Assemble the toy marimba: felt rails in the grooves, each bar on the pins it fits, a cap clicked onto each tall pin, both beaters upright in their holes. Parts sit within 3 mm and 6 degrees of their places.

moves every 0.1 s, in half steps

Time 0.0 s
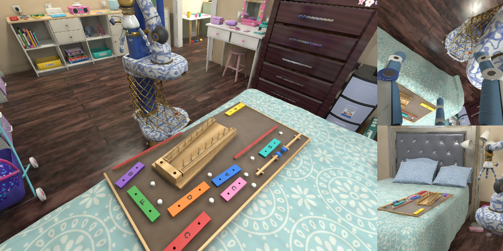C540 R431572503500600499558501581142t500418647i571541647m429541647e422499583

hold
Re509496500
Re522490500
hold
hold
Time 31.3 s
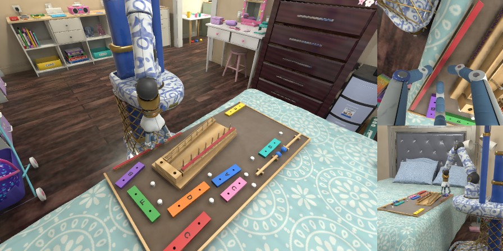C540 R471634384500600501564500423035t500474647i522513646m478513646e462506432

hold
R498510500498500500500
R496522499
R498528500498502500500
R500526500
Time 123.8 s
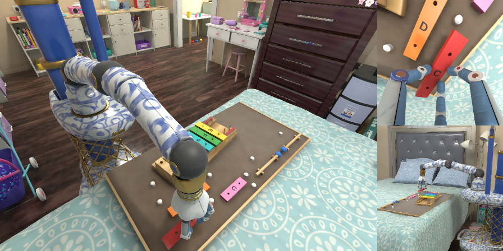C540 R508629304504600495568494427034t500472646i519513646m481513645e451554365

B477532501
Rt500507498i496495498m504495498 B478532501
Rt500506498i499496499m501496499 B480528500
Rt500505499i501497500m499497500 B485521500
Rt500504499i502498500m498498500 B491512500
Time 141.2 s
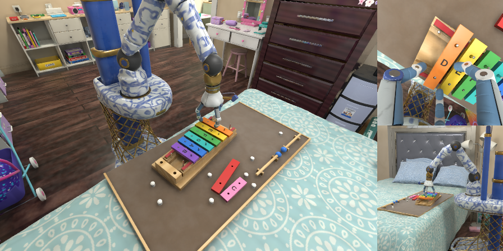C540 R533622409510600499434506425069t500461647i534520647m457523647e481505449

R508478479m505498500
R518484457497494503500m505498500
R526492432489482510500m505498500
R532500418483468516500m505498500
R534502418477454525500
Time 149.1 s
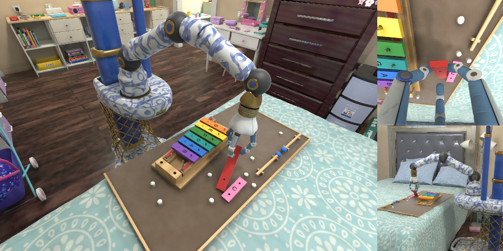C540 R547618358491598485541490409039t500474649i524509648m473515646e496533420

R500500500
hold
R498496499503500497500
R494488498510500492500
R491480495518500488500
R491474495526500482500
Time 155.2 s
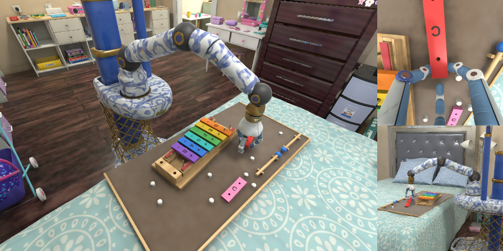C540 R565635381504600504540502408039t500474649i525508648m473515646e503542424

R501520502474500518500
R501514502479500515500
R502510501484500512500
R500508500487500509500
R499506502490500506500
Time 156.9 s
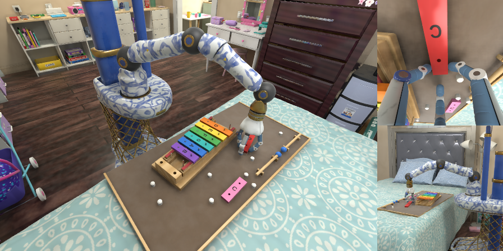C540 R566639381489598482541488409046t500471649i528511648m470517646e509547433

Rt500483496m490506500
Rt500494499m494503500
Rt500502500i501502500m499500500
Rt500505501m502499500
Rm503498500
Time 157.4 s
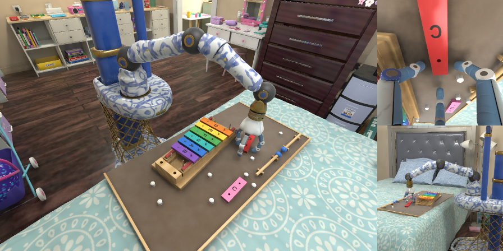C540 R566640381489598482541488409070t500458646i535519647m460523646e509547433

Rm504498500
Rm504498500
hold
hold
R500498500
hold
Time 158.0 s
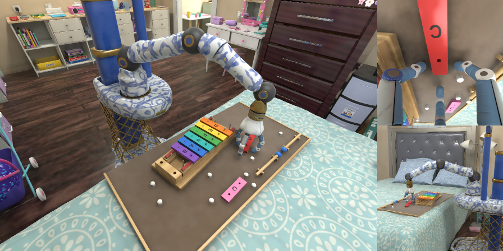C540 R566639381489598482541488409064t500460646i535519647m465520647e509547433

R500496500
R500494500
R500488500
R500482500
R498472499
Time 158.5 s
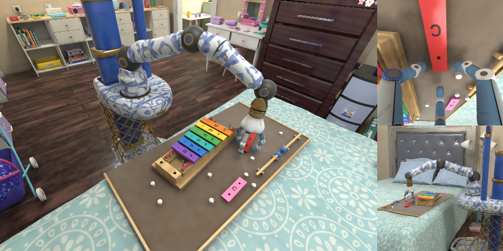C540 R566636381489598482541488410064t500460646i535519647m465520647e509545433

R503470505
R509474513502498501500
R517484523506486500500
R522492533511470499500
R527496540515454498500
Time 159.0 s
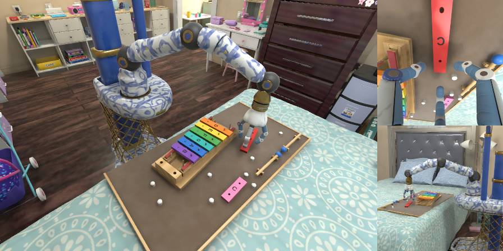C540 R569632385491598485550492414064t500460646i535519647m465520647e508543434

R530498543520444495500
R528500541520442493500
R527502538517448492500
R523510531512458493500
R517518523507472496500
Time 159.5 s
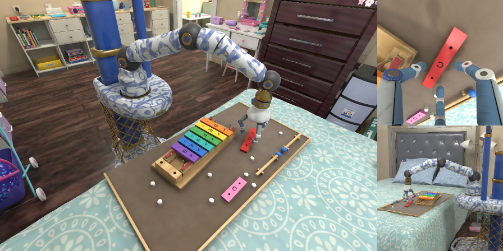C540 R577633397500600498585499448064t500460646i535519647m465520647e507543431

R509518513505486497500
hold
hold
hold
hold
R501510498500504500500
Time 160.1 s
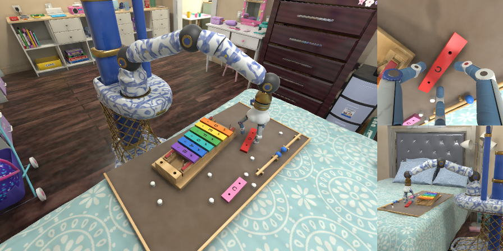C540 R577635398501600499587499451064t500460646i535519647m465520647e507544430

R503522497500508500500
R503528497
R501526498
R500516500
hold
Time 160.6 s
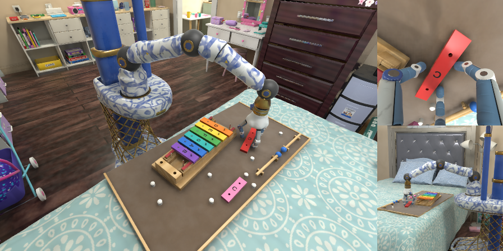C540 R578641397501600499585499448064t500460646i535519647m465520647e509548430

hold
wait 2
Rt500509500i494497500m505497500
Rt500515500
Rt500514500i495498500
hold
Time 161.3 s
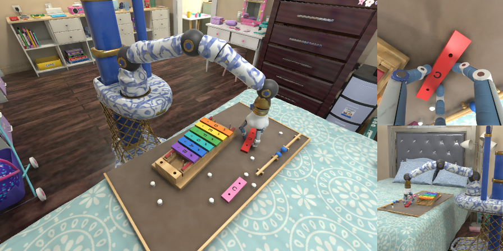C540 R578641397501600499585499448049t500472647i530518647m469518647e509548430

Rt500506499
Rt500508499i498498499m502498500
Rt500510498i498497499m503496500
Rt500511498i498495498m504494500
Rt500510497i497493498m505492499
Rt500510495i497491497m506491498
hold
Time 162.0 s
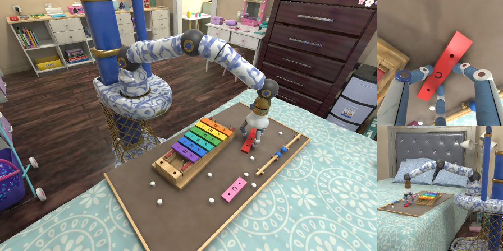C540 R578641397501600499585499448047t500475647i530518646m471518647e509548430

hold
R500484500
R500470500
R500460500
R498464499
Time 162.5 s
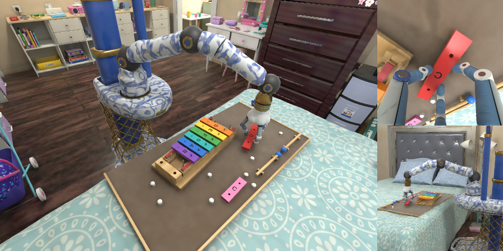C540 R578636397501600499585499448047t500475647i530517646m471518647e508545430

R498476499
hold
hold
R500500500
R500496500
R500482500502498501500
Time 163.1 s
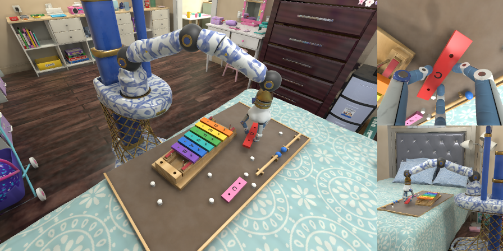C540 R578632397501600499585499448047t500475647i530517646m471518647e507544430

R496464501500492500500
R486452507500474500500
R476446514500456500500
R464454519500444500500
R456464524500440500500
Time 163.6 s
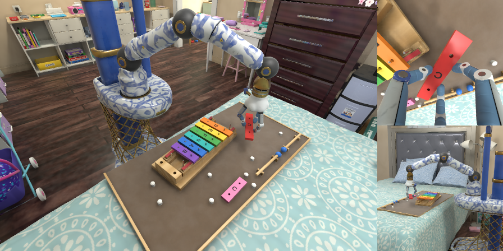C540 R572621400501600499598498480047t500474647i530517646m471518647e502532431

R452476526500438500500
R450486526500438500500
R450492526499438502500
R450496526499438502500
R447498527499436502500e463460509
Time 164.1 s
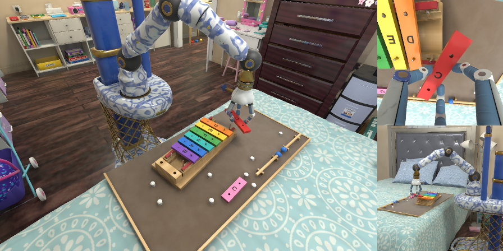C540 R560618406502600499595498531047t500474647i530517646m471518647e491518432

R445498527498438499500
R447500529500444500500
R447502527499450502500
R457506522499464502500
R471512515499478502500
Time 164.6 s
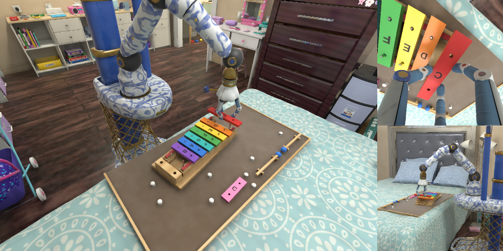C540 R546619414503600498569499572047t500474647i530517646m471518647e481510434

R485510509
hold
hold
hold
hold
R500504500499500498500
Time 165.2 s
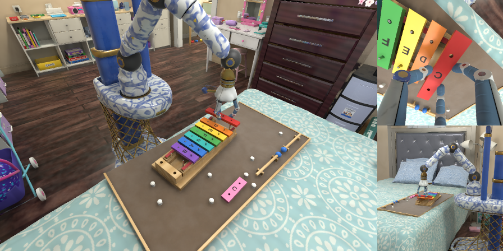C540 R545620414502600498568500574047t500474647i530517646m471518647e481509434

R498508499497500497500
R498510501497500495500
R499510502
R500510500
R500510500498500499500
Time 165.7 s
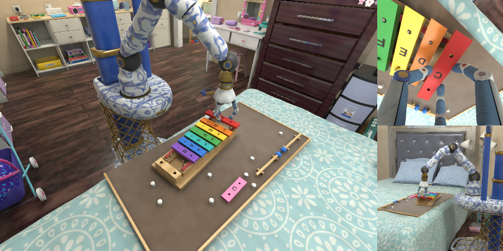C540 R545623414505600497568499574047t500474647i530517646m471518647e481509434

R500510500
R500510500
R500510500
R500506500
hold
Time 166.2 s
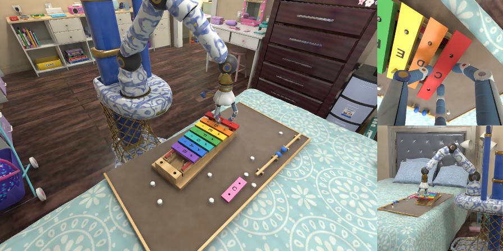C540 R545625414505600496568500574047t500474647i530517646m471518647e482510434

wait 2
Rt500501500i500500501m499499500
Rm500499500
Rt500500499i500500499m499500500
Rt500500499i501500499m499500500
Rt500499500m498501500
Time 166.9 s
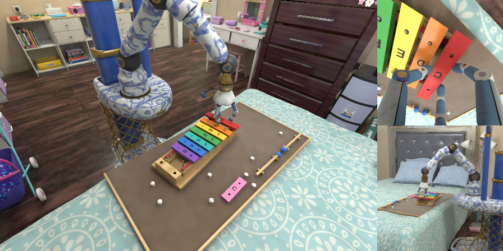C540 R545625414505600496568500574049t500473647i530518646m471519647e482510434

Rt500498500i503501500m498501500
Rt500495500i505502500m496502500
Rt500489500i507503501m495502500
Ri505502501m497501500
Ri502501501m499499500
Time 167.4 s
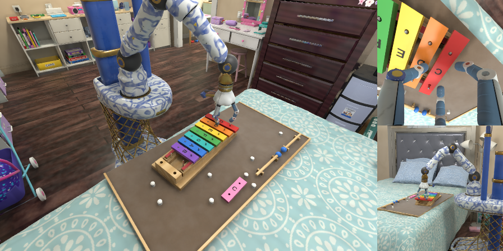C540 R545625414505600496568500574064t500463647i537521646m466521647e482510434

Ri498499500m500499499
Ri497499500
Ri497499500
R501496502i498499500
R501490502
R500484500
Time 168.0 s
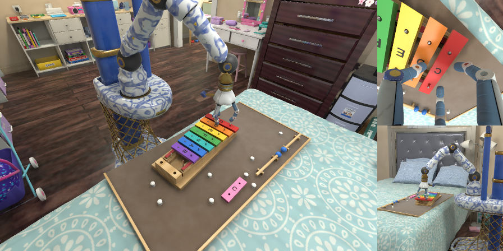C540 R545624415505600496568500574063t500461647i534520646m466520646e482510435

R499478498
R499476489500502500500
R501478473500506500500
R502488445501518498500
R503496418501532498500
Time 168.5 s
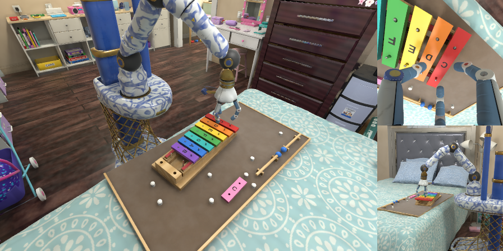C540 R545619409505600496572499569063t500461647i534520646m466520646e480509433

R504500400499548496500
R505502388500558494500
R506500384498566491500
R504500385499570489500
R505500389499570489500
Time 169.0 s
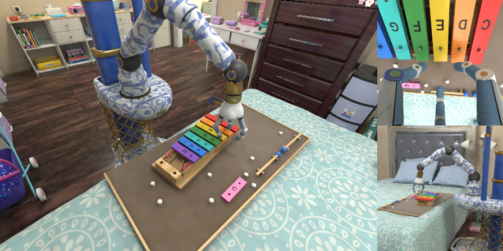C540 R546619380508599493597494523063t500461647i534520646m466520646e483516424

R504500391501570490500
R506502392501570488500
R505502389501570488500
R506508386501568488500
R506516386502566486500
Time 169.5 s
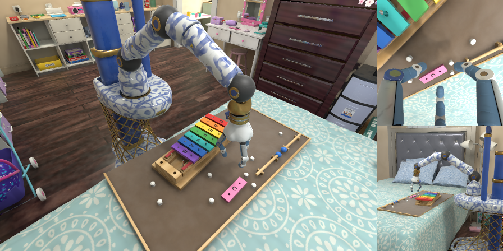C540 R548620351511599489591485461063t500461647i534520646m466520646e487530413

R504534398501560488500
R502550416501550490500
R502554447500532492500
R502546476500518494500
R502528492499508498500
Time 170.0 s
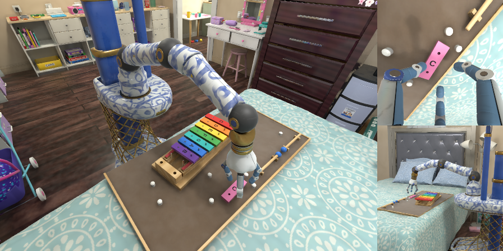C540 R548630332514598486569480430063t500461647i534520646m466520646e490550402

hold
hold
hold
hold
hold
Rt500515500i490494500m510494500
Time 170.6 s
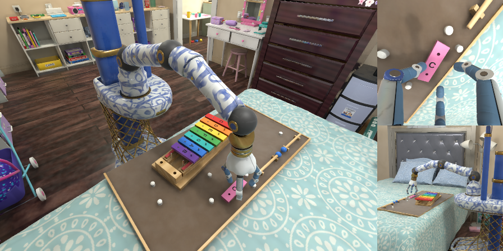C540 R549633332514598485567479429063t500461647i534520646m466520646e490550402

Rt500513501
Rt500522495i491495500m510494500
Rt500528486
Rt500527485
Rt500523484
